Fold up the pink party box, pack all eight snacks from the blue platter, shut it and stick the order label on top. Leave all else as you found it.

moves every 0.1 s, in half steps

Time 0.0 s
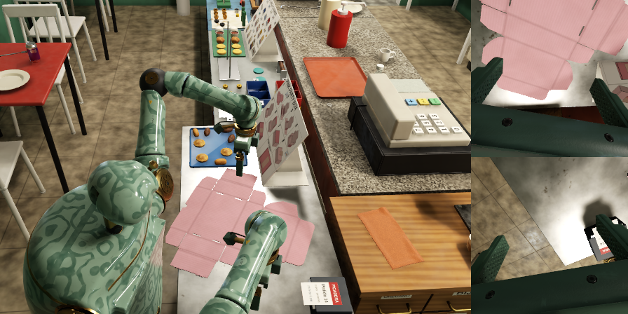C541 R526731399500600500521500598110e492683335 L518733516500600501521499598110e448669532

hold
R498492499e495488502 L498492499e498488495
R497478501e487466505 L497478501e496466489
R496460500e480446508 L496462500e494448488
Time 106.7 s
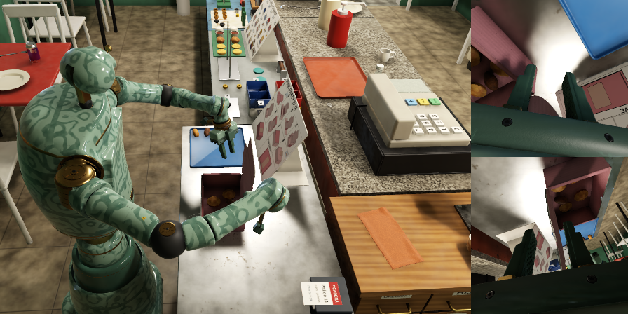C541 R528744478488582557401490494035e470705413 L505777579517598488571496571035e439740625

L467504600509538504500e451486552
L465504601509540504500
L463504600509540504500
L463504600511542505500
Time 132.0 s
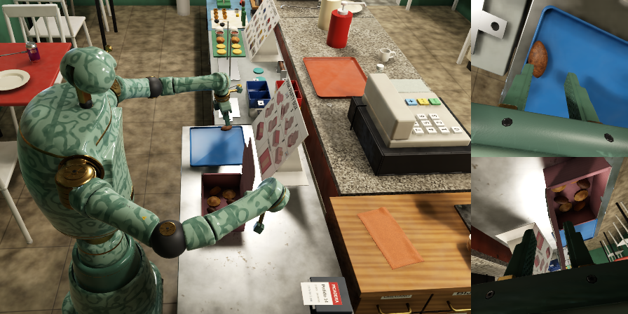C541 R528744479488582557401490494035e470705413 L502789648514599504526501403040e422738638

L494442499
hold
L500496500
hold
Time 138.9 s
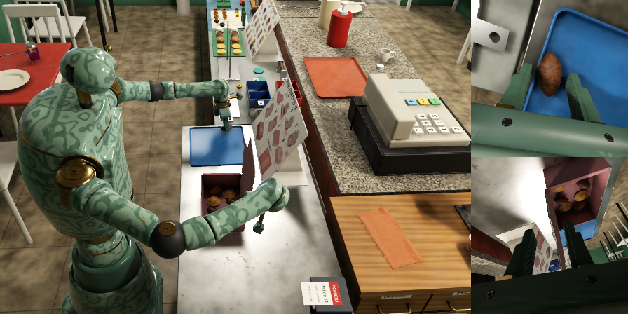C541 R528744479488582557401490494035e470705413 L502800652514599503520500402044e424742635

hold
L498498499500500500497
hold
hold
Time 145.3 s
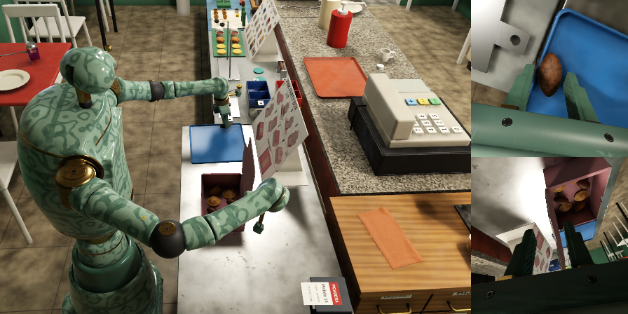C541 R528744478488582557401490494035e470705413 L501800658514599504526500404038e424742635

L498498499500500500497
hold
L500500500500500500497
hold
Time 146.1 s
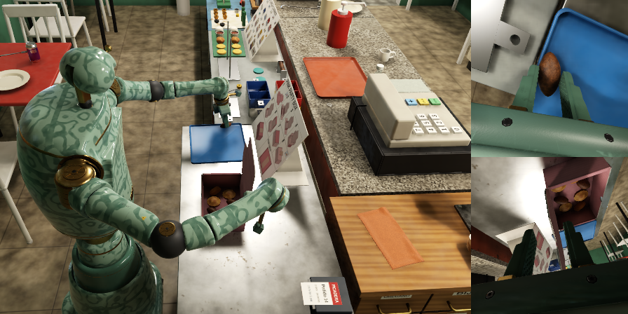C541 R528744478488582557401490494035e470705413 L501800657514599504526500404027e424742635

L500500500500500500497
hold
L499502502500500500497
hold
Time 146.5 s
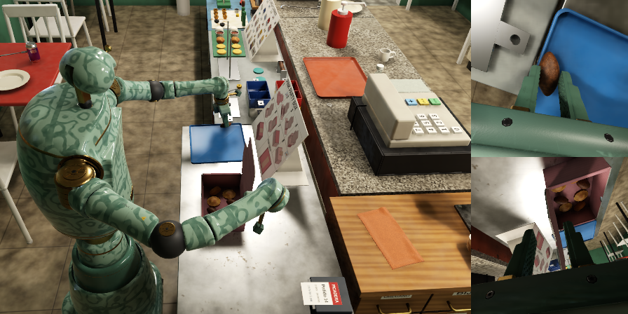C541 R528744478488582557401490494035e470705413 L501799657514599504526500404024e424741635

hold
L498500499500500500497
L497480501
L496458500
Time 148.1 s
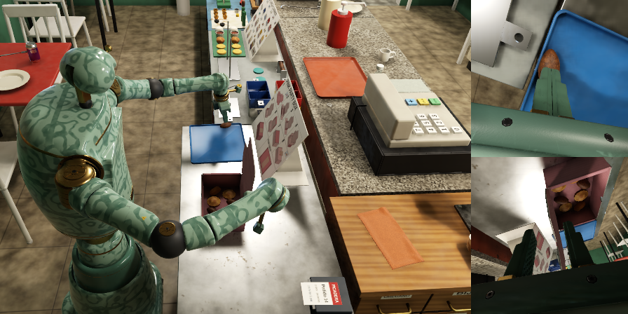C541 R528744478488582557401490494035e470705413 L500796658514599504526500404000e423740637

L502534501500500500540
L500522500500500500540
L500516500500500500540
L498514504500500500513
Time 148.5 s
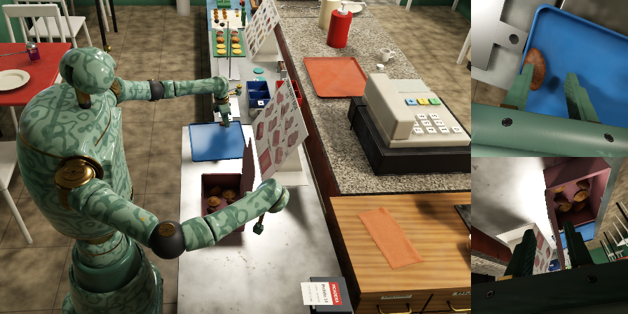C541 R528744478488581557401490494035e470705413 L501798657514599504526500404044e424741635

hold
hold
L496504503
L495472502
L490432502
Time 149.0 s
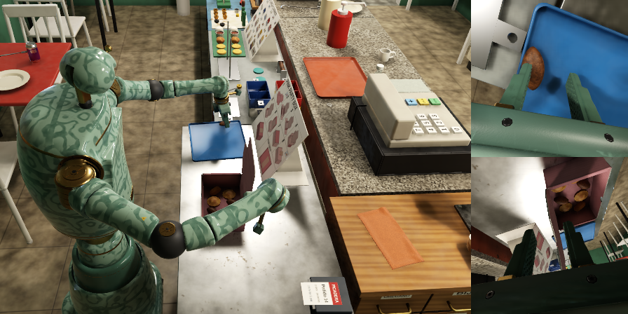C541 R528744479488582557401490494035e470705413 L501797657514599504526501404044e423741636

L491404500
L492404498
L495436497499500502500
hold
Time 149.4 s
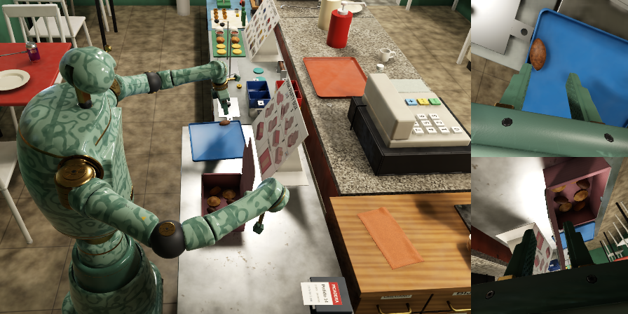C541 R528744478488582557401490494035e470705413 L499780657514599504526500404044e422734640

hold
hold
L498528513500498500500
L499560526500496500500
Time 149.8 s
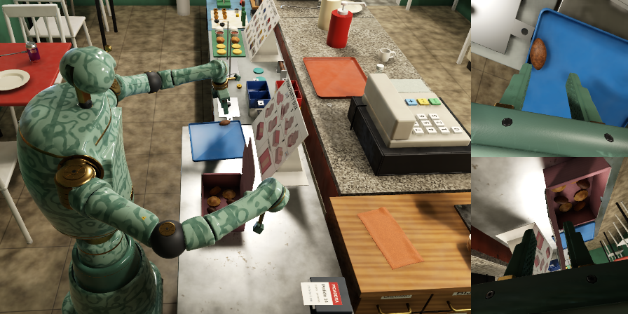C541 R528744478488582557401490494035e470705413 L499779657514599504527500404044e422735640

L499572524500496500500
L500568518500496500500
L501560512
L503550504
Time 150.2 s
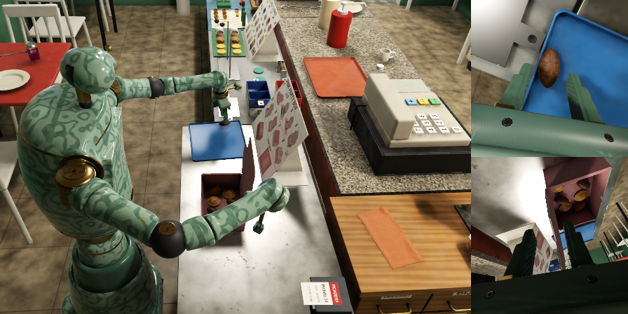C541 R528744479488582557401490494035e470705413 L499796662513599504529500404044e424739637

L502530501
hold
hold
L498498499501500498497
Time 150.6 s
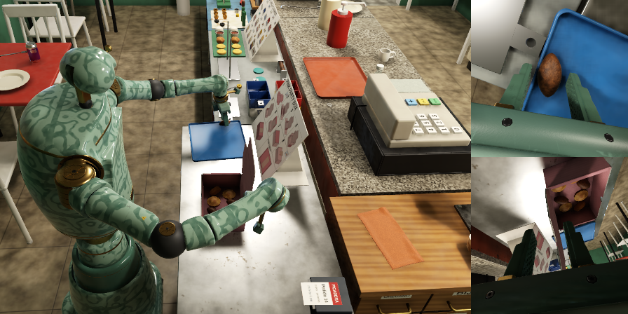C541 R528744479488582557401490494035e470705413 L500800662513599504529500404044e425740635

hold
L499500502500500500497
hold
L498498499500500500497
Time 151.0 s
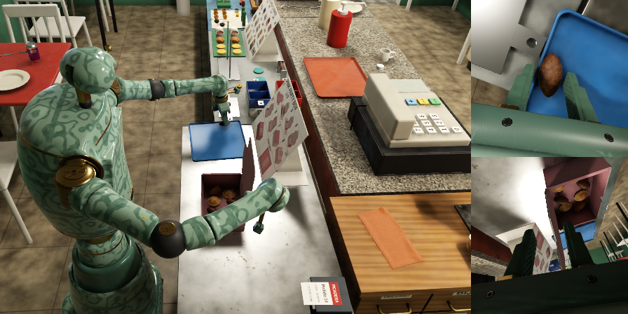C541 R528744478488582557401490494035e470705413 L499800663513599504529500404038e424740636

hold
L498500499500500500497
L500500500
L500500500500500500497
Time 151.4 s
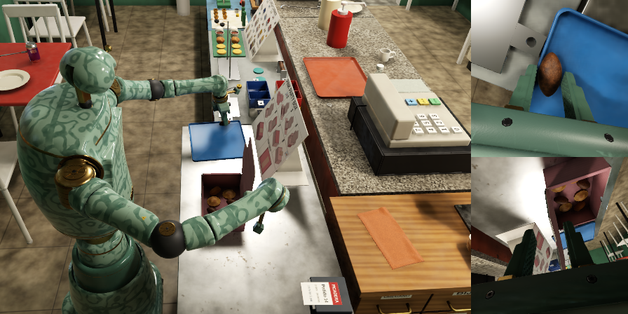C541 R528744479488582557401490494035e470705413 L499800662513599504529500404032e424741636

L500498500
L498498499500500500497
hold
L500500500500500500497
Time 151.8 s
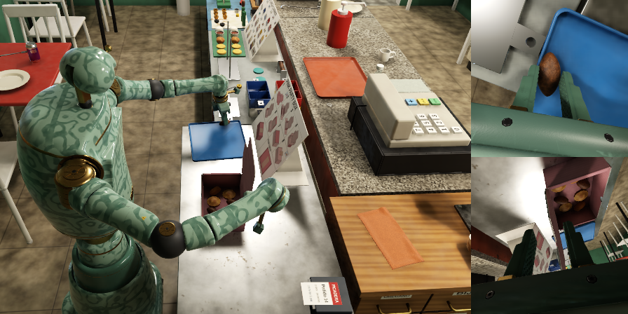C541 R528744478488582557401490494035e470705413 L499800662513599504529500404027e424740636

hold
L498496499
L496476500
L496456500500500500497
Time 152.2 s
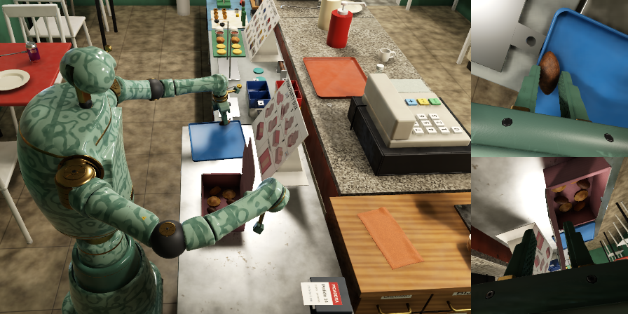C541 R528744479488582557401490494035e470705413 L499798662513599504529500404024e424740636

L496444498
L496446498500500500497
L496466498
L498488499500500500497
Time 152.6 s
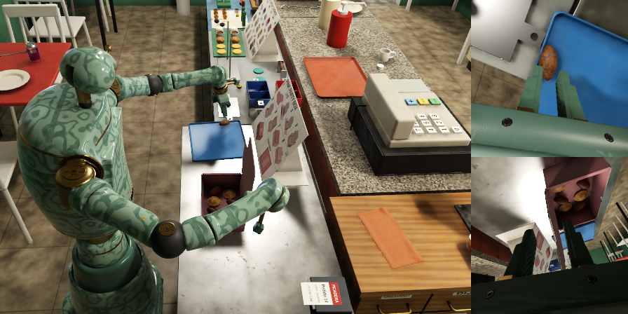C541 R528744478488582557401490494035e470705413 L499788662514599505529500404019e422737639

hold
L500500500500500500497
L500500500
L500512500500500500497
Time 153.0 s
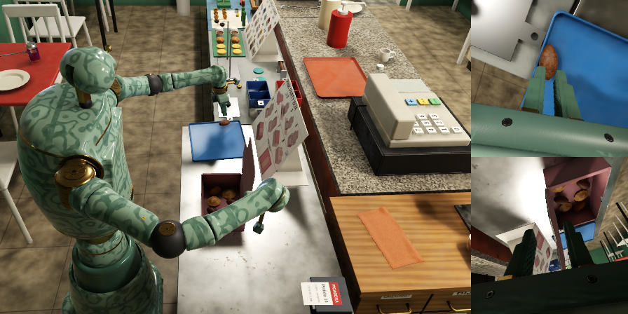C541 R528744478488582557401490494035e470705413 L499788662513599505529501404013e422737639

L502528501
L502536501500500500497
L502536501
L502534501500500500497
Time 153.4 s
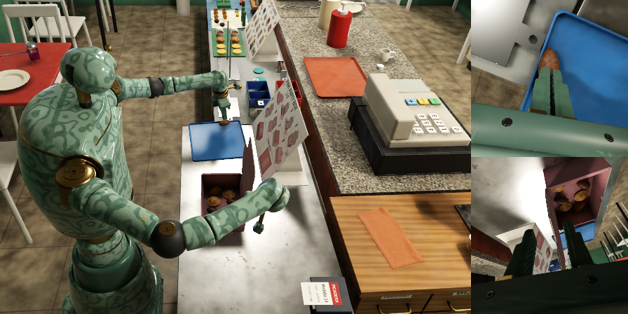C541 R528744479488582557401490494035e470705413 L499795662513599504529500404002e423739637

L500534500500500500540
L501522498500500500540
L498516499500500500540
L498514504500500500514
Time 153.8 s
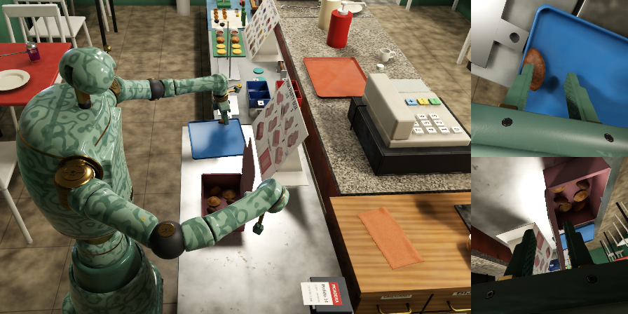C541 R528744478488581557401490494035e470705413 L500798662514599505529501404039e424740636

hold
L496510503
L496504503
L495472502
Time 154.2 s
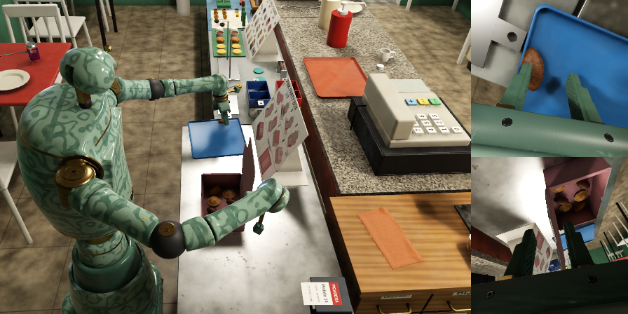C541 R528744478488582557401490494035e470705413 L500798662514599505529501404044e424740636

L491432500
L490406497
L490404497
L496438500
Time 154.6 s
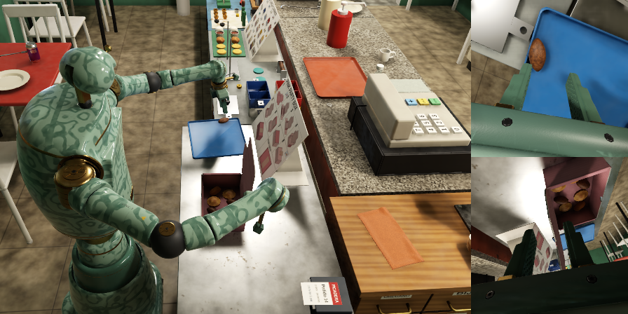C541 R528744478488582557401490494035e470705413 L498780662514599505529501404044e421734640

L497476501
hold
hold
L498536514489506504514
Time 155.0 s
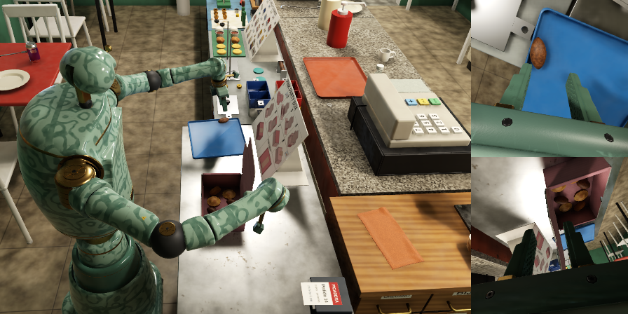C541 R528744478488582557401490494035e470705413 L498779662514599503529499404049e421733641

L498574528479512507518
L497582525480512506500
L498570514488508501500
L497558505
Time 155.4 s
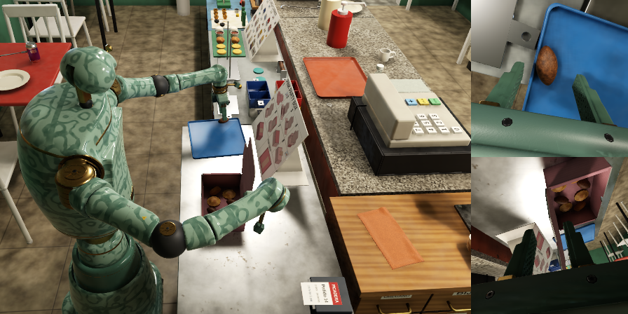C541 R528744479488582557401490494035e470705413 L497796667510599489522487403062e429735636

L498548499
L502530483
L506510465
L508500455500500500500
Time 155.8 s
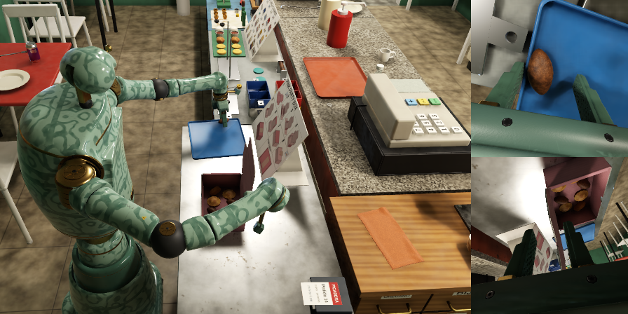C541 R528744479488582557401490494035e470705413 L498801662510599490522488403062e429739634

L509498453
L509498453
L508498455
L508498455
